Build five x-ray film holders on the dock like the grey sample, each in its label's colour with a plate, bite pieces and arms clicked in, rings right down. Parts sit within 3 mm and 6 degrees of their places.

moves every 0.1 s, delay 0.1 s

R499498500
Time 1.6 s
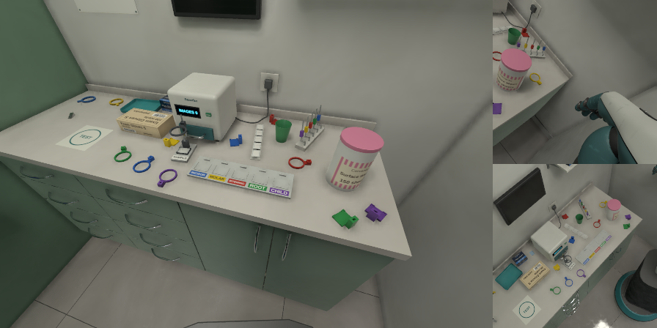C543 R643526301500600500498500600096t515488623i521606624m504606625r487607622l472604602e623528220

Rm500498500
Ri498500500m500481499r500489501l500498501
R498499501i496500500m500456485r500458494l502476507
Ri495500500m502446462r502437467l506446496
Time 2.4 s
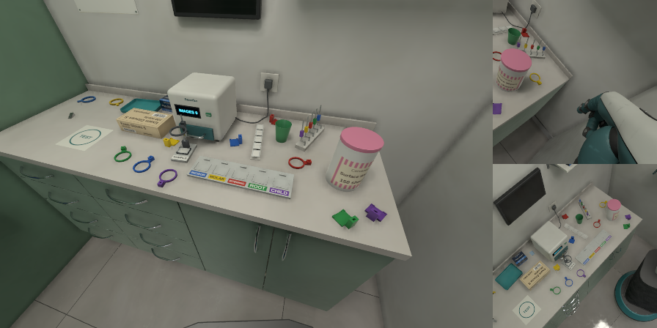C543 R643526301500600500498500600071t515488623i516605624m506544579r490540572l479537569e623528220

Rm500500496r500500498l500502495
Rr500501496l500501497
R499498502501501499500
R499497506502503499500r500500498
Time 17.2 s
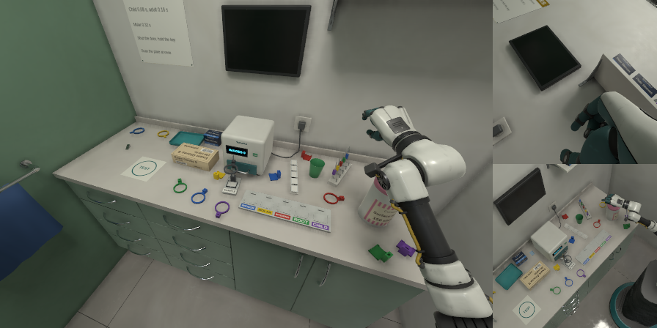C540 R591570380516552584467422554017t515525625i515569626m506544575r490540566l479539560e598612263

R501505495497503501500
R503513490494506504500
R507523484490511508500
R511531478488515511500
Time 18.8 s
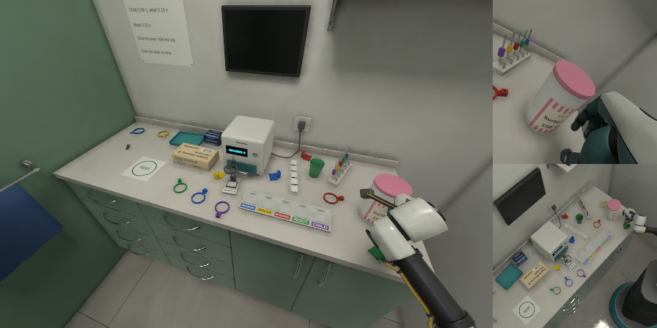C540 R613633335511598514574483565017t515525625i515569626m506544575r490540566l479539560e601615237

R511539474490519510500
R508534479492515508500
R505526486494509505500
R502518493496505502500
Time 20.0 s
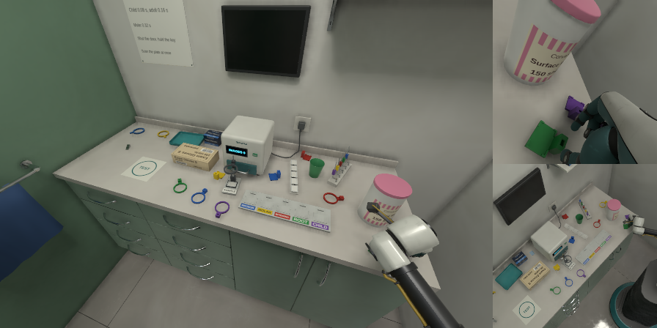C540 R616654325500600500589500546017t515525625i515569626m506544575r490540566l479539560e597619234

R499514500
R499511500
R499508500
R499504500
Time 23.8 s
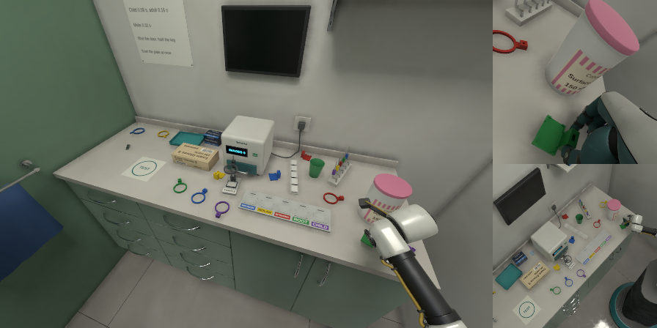C540 R607649335495600492562510578010t515529624i516563626m506545562r490543556l478542551e596619242

R471494526498468504500
R470494525499468504500
R470495525500468504500
R469496524500468503500
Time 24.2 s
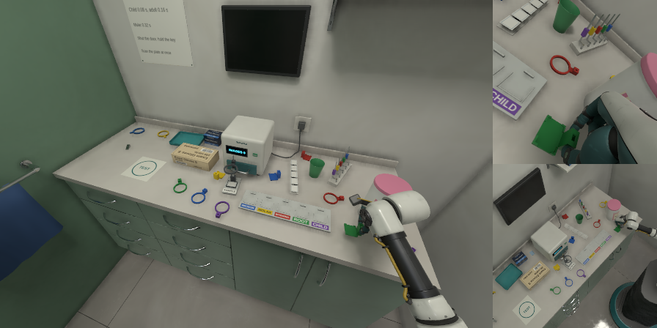C540 R595647346494599487520514597010t515529624i516563626m506545562r490543556l478542551e591621252

R469497524501468503500
R469498524502469503500
R470499524502468503500
R470500524503468503500
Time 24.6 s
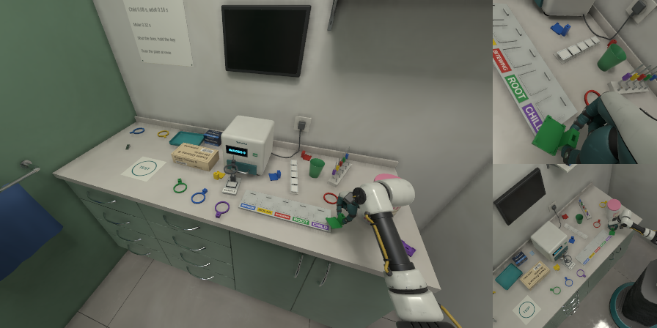C540 R584647355496599486480513597010t515529624i516563626m506545562r490543556l478542551e585622262

R470500524504468502500
R471501524504468502500
R471502523505469502500
R471503522506469502500
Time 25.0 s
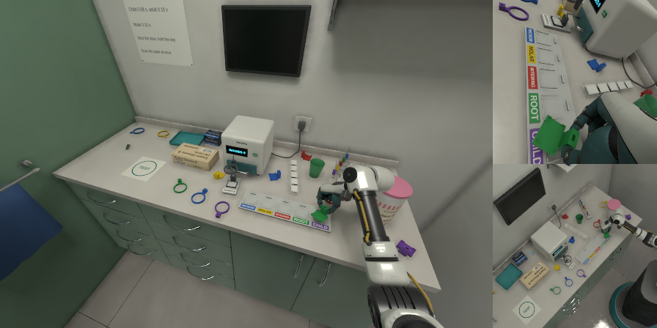C540 R573648365498599489438508578010t515529624i516563626m506545562r490543556l478542551e575619276

R471503520506470501500
R474503516505473501500
R478505512504478501500
R484507507503485501500
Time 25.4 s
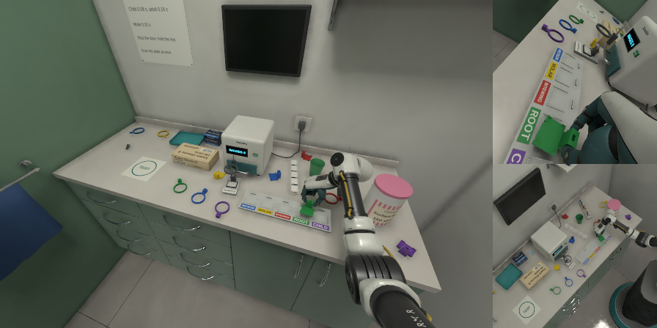C540 R562651373499600496412501548010t515529624i516563626m506545562r490543556l478542551e566612289

R490509504503491500500
R495506501502496500500
hold
hold
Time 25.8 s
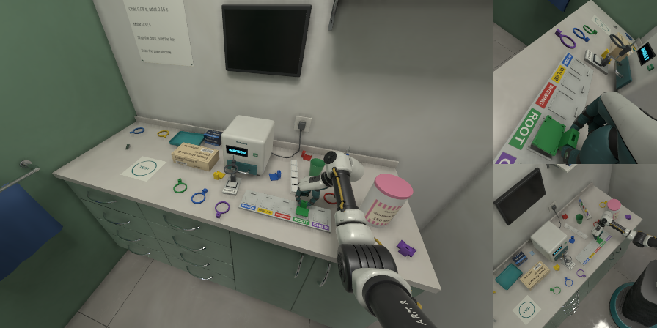C540 R558654375499600499407499537010t515529624i516563626m506545562r490543556l478542551e563609294

hold
hold
R499498498
R500498497
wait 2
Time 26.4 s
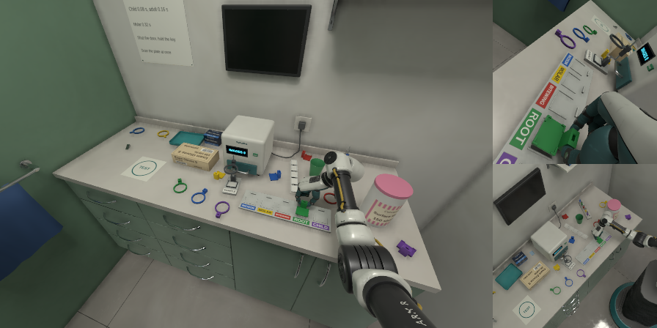C540 R558654375499600499407499537010t515529624i516563626m506545562r490543556l478542551e563609293

hold
R499499500500498499500
R499501500501496499500
R499501501
R499501500
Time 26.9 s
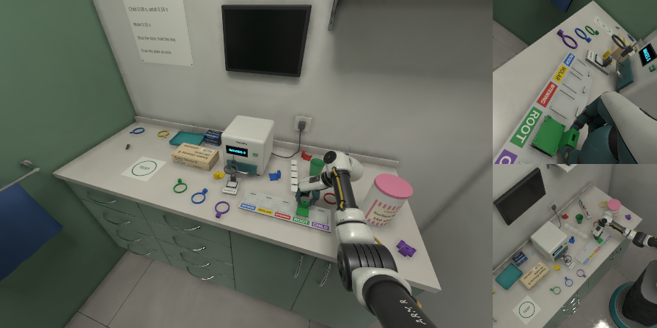C540 R559655375500600499406500534010t515529624i516563626m506545562r490543556l478542551e563608294

R499501500
R499501499
hold
hold
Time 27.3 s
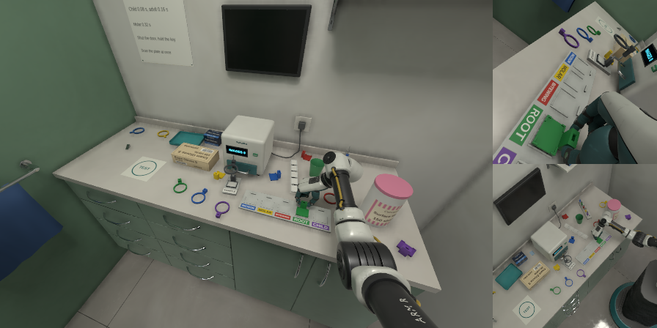C540 R559656376500600500406500534010t515529624i516563626m506545562r490543556l478542551e562608295

Rt501509498i501491497
Rt500503499i500497499
Rt500499500i500501500
Rt500497500i500503500
Rt500496500i500504500
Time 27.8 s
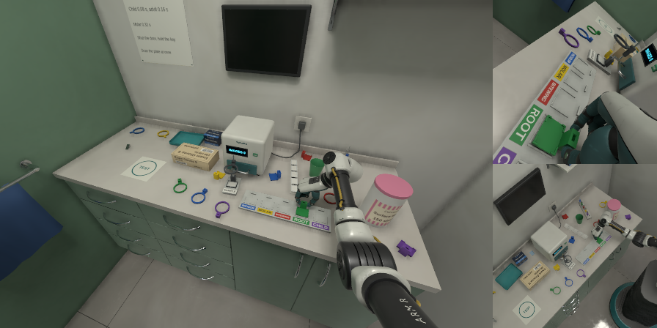C540 R559656376500600500406500534012t515528624i515564626m506545562r490543556l478542551e562608295

hold
Rt500499500i500503500m500499503r500498502l500499501
Rm500498507r500499504l500499503
R499498498m500499508r500498507l500499503
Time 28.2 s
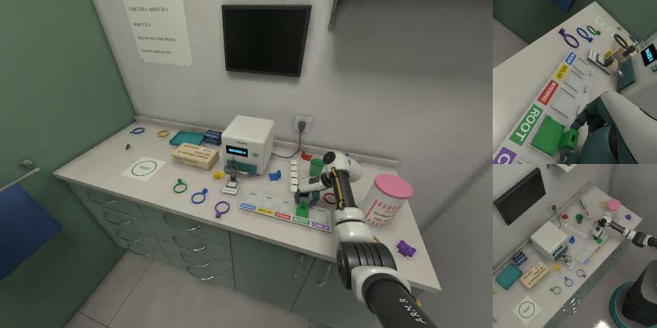C540 R559656376500600500406500534017t515525624i515569626m506544564r490542557l478541552e562608295

R498499494500500501500m500499507l501499506
R496499488501500502500t500499500m500500502r500500504
R492499485501500503500m500500502r500500502l501499504
R489498486502500505500m500500502r500500502l500500502
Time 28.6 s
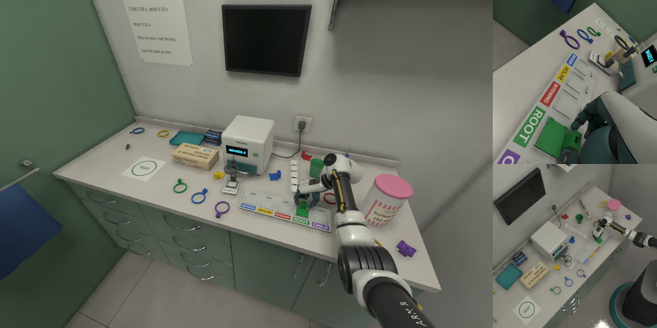C540 R558656373498600500406498534017t515525624i515570626m507543571r490541564l479540558e564612290

R485499492502500505500l500500501
R484501499501500505500m500501502r500500501
R487506502r500499501
R493511501
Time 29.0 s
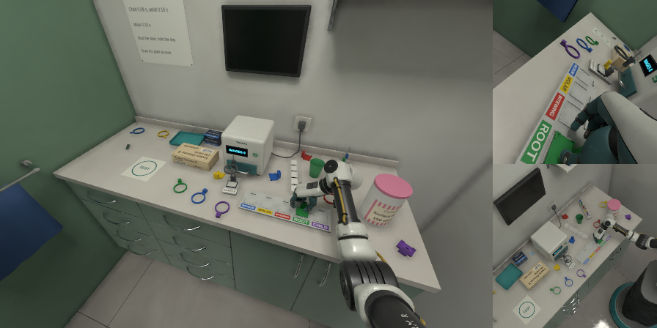C540 R552657371492600502406491534017t515524624i515570626m507543573r490541565l479539559e563615288

R497511500501500500500
R498511498
R498512498
Rt498500501
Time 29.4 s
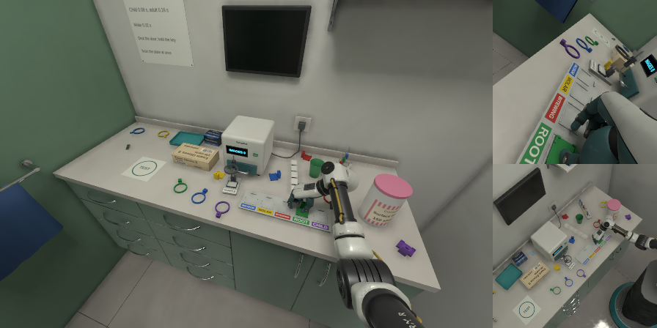C539 R551659373492600503406491534017t516524623i515570626m507544574r490540566l479539559e562615290

hold
hold
R497502499
R499494497
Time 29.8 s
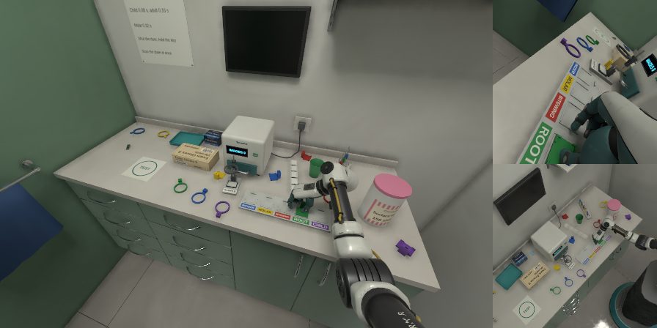C539 R551659373492600503406492534017t516525624i515570626m507544574r490540566l479539559e562614290

R506486491499500503500t498499501
R517479483499501503500
R528484474499503502500t501500500
R536490468498504502500
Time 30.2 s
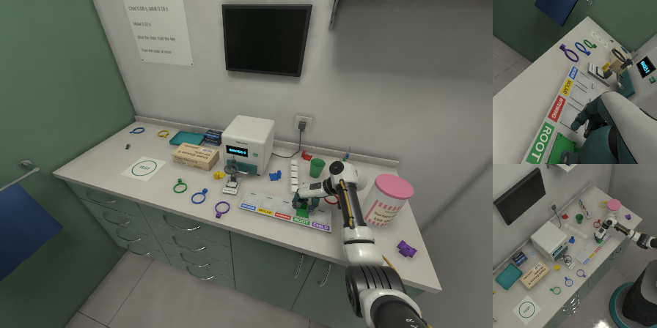C540 R558653365489599501407489536018t514524625i515570626m507544574r490540566l479539559e570617282

R541495467497505502500
R542497470497505502500
R543498472497505502500
R543498473497506501500
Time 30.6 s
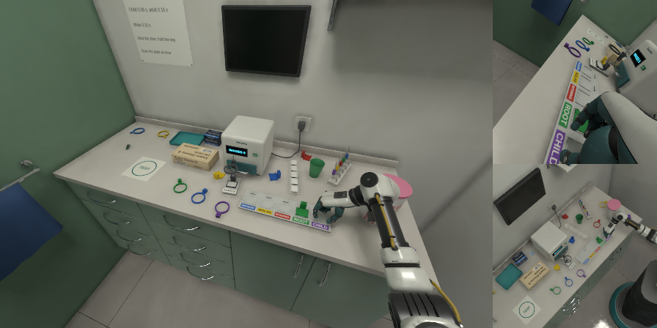C540 R575652353486599498410488543018t515524625i515570626m507544574r490540566l479539559e588616269

R543498472497506501500
R544498472497506502500
R544498472497507502500
R544499472497507501500
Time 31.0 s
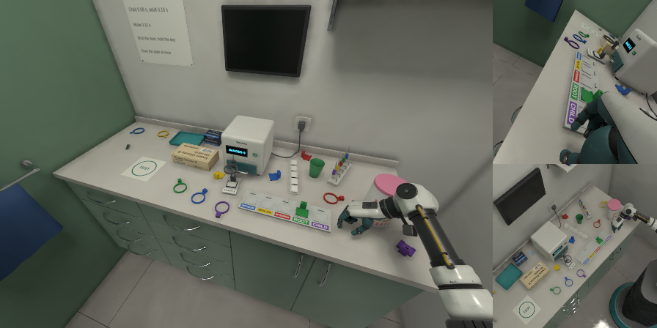C540 R591652343484599496414488550018t515524625i515570626m507544574r490540566l479539559e600610260

R544498474496507501500
R546497477496508500500
R547495482496510499500
R547493487496511498500
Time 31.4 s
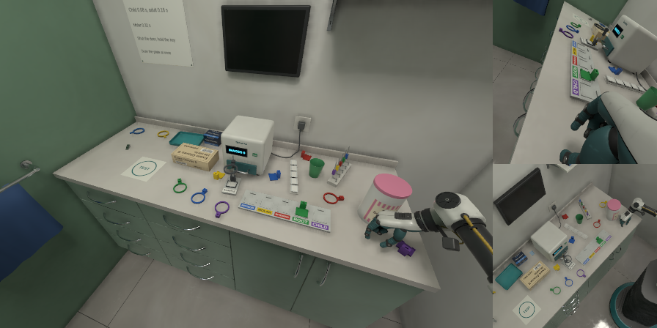C540 R610652333483598493421491560018t515524625i515570626m507544574r490540566l479539559e613599250

R549491494497512497500
R548491501497513496500
R541493505497513496500
R532496508498512496500
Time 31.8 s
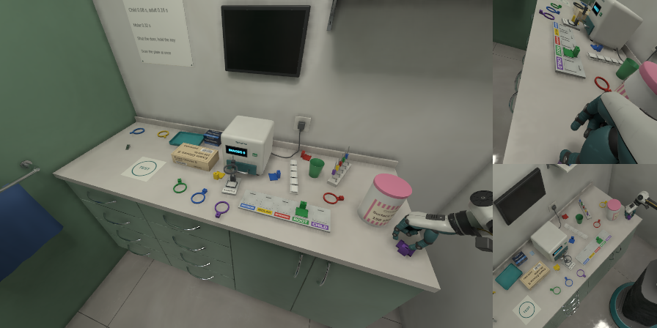C540 R630649332485599491432497574018t515524625i515570626m507544574r490540566l479539559e617592251

R520501507498508497500
R511505505499505498500
R504504503
R500501500500501499500
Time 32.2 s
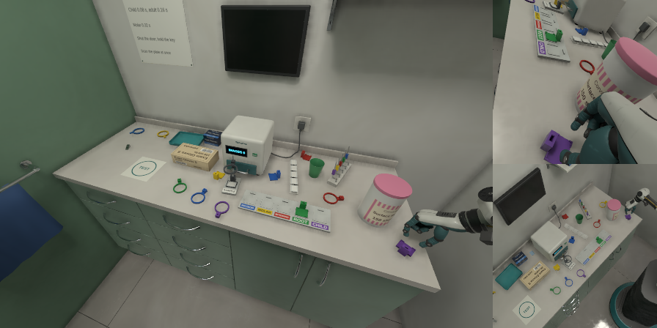C540 R639651334487599490441500581018t515524625i515570626m507544574r490540566l479539559e614593258

hold
hold
hold
hold
hold
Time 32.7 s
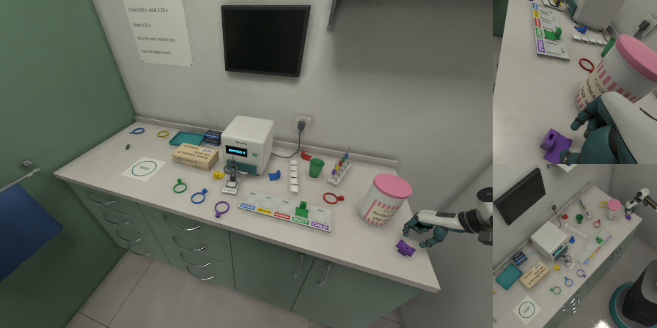C540 R639651334488599490441500581018t515524625i515570626m507544574r490540566l479539559e614593258

R497497500
hold
hold
hold
R491503493
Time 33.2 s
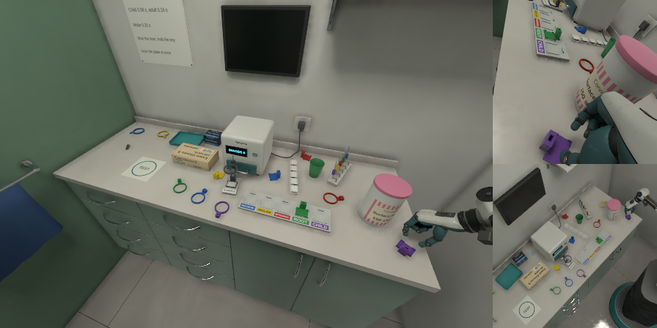C540 R639650335488599490441500581018t515524625i515570626m507544574r490540566l479539559e614593258

R484508488
R485514487
R491517492
R496515497
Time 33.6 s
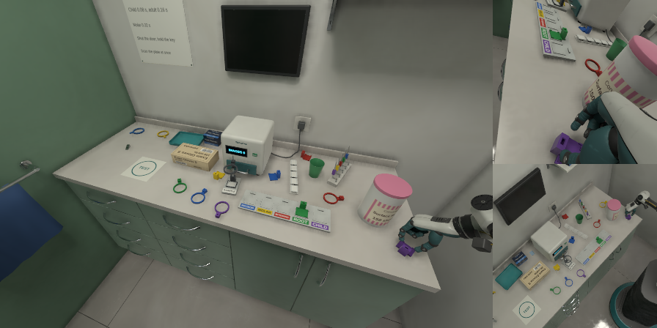C540 R634655331488599490441501581018t515524625i515570626m507544574r490540566l479539559e615594251

R497511499
R498505500
hold
hold
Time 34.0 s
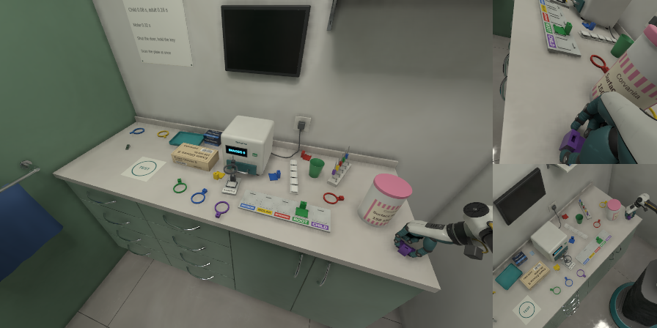C540 R634660331488599490441500581018t515524625i515570626m507544574r490540566l479539559e614596252

hold
Rt500506500i500495500
hold
Rt500506500i500495500
Rt500505500i500494500
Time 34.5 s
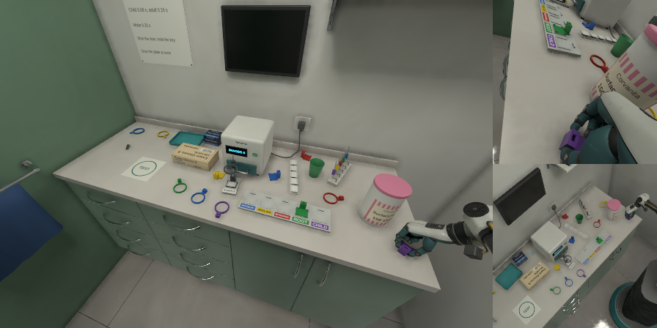C540 R634660331488599490441500581012t515528625i516566626m507544574r490540566l479539559e614596252

Rt500504499i500496499
Rt501508497i501492497m500500498r500501498l500500499
Rt501512496i502488496m500500497r500500497l501500497
Rm500500497r500500497
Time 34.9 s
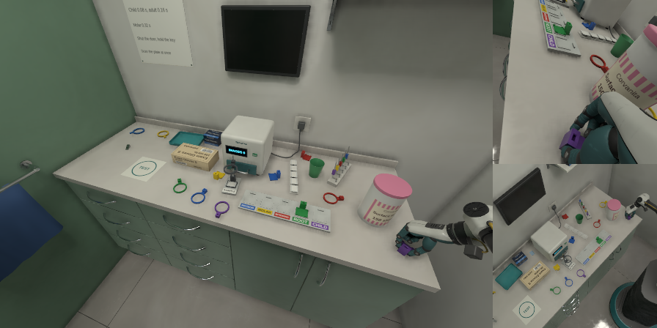C540 R634660331488599490441500581010t515530624i515564625m507544573r490540565l478539559e614596252

R498496499m500500497r500500497l501501497
R498491499m500500497r500500497
R499487499m500500497r500500497l500500498
R499484499m500500497r500500497l500500498
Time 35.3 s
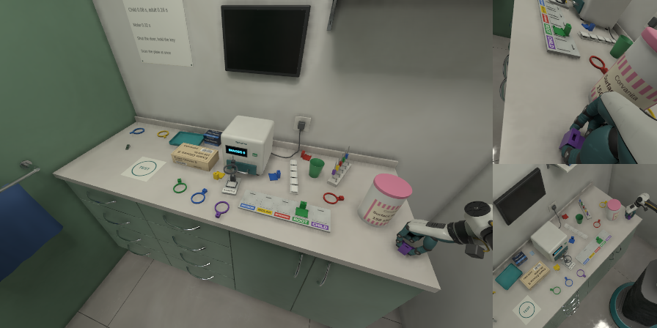C540 R634657331488599490441500581009t515530624i516564625m507544569r490540561l479540555e615594251

R498487499
R499492499m500500497r500501497l500501498
hold
Rm500500497l500501498
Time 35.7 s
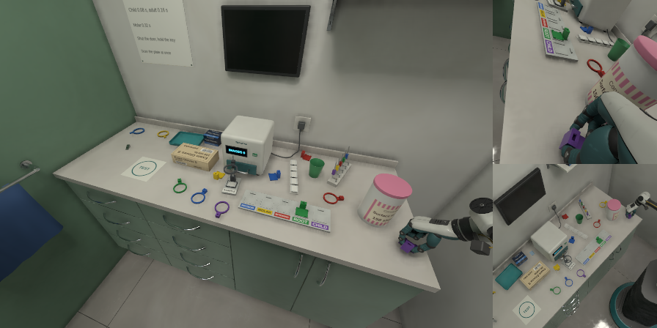C540 R634654331488599490441500581009t515530624i516564625m507544566r490541558l479541553e616592250

hold
R498497499500501500500m500501498r500501499l500501499
R498493498497503500500
R497488497494506499500
R494488495489510498500r499502499
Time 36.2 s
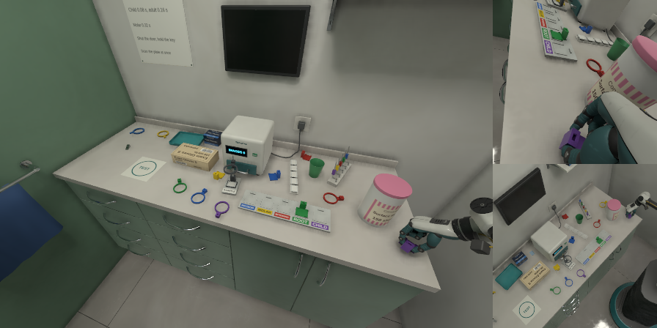C540 R634653330487599489443502582010t515530624i516564625m507545563r490542556l478542551e617592249

R490491493484515497500
R486494493481520497500
R481496494480523496500
R477498495481525494500
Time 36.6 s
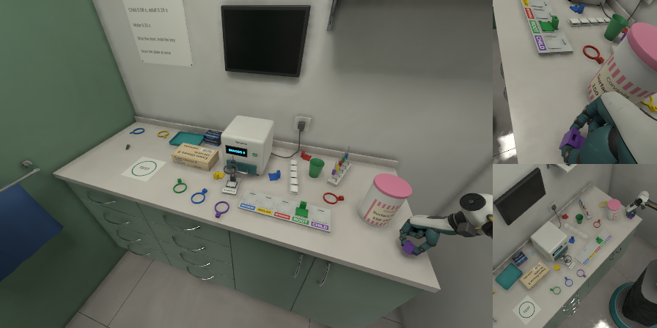C540 R630650327486594469464525590010t515530624i516564625m507545563r490543555l478542551e617592247

R473499497484526493500
R470499499487527492500
R468500501490529491500
R467499506494530490500
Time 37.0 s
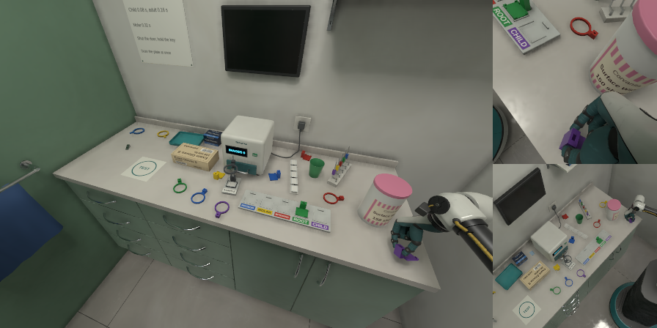C540 R618650326480587455503546589010t515530624i516564625m507545563r490543555l478542551e613599247

R468498510498530490500
R469497515501530491500
R472498518504530491500
R475497522505530492500
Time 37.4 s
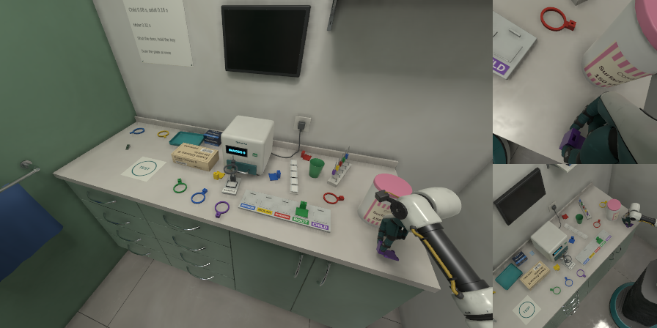C540 R607650330475589462541545579010t515530624i516564625m507545563r490543555l478542551e604610249

R477497524506531493500
R478498526505531494500
R479500527504530494500
R477501529503531494500
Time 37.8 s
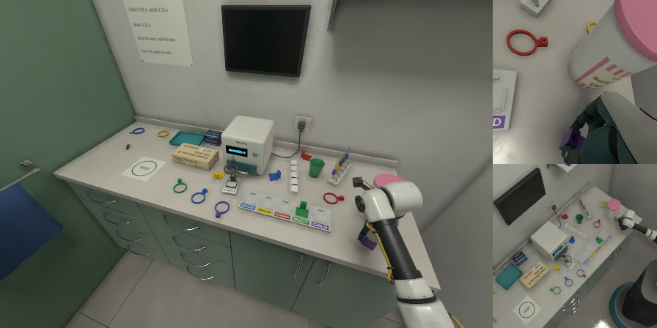C540 R597649342471594484579533552010t515530624i516564625m507545563r490543555l478542551e578625264

R475501530502531493500
R472501530502530491500
R470500530501530490500
R469500530502529488500
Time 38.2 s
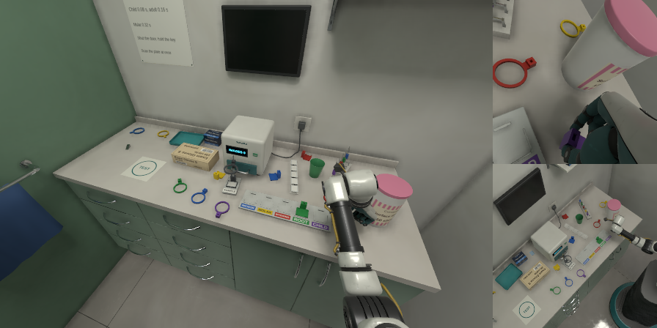C540 R587650355477597499596523513010t515530624i516564625m507545563r490543555l478542551e555623279

R470500529504527486500
R475501524505523486500
R483503517506518488500
R490506510505512491500
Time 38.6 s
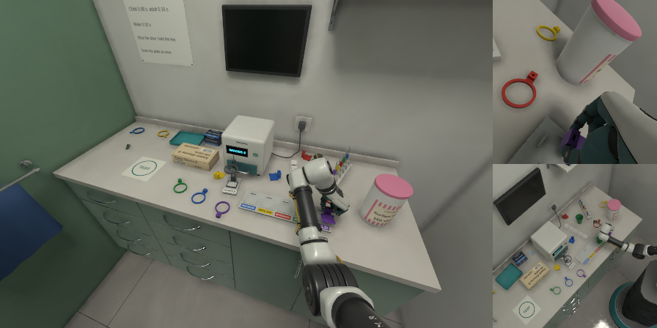C540 R578651365494600508598507481010t515530624i516564625m507545563r490543555l478542551e543617288

R495509505504507495500
R498505502502504498500
hold
hold
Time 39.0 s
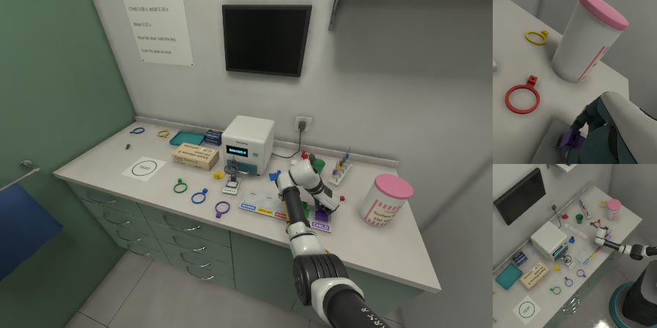C540 R575654369504599513595500469010t515530624i516564625m507545563r490543555l478542551e539614291

hold
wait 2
R500499499
hold
R500499499
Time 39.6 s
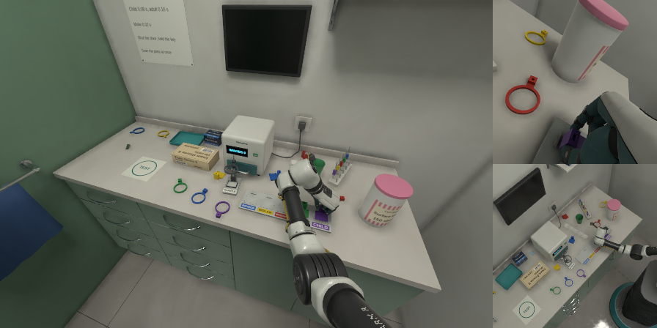C540 R576654369504599513595500469010t515530624i516564625m507545563r490543555l478542551e539614291

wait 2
R500500499
R500502499499500499500
R500503500
R500501501500500500500
